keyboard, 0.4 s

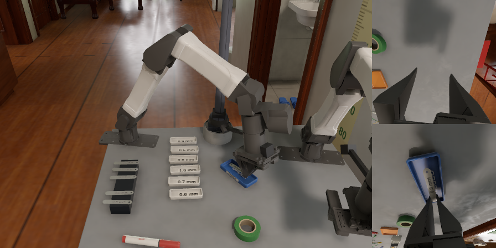R 172 605 645, 16 96 -22, 79 0 62, 12. L 343 522 420, -2 100 3, 98 2 -18, 75. Camera 1431, 0 56 83, 100 0 0

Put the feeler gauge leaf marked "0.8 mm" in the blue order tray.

R> f4 x10
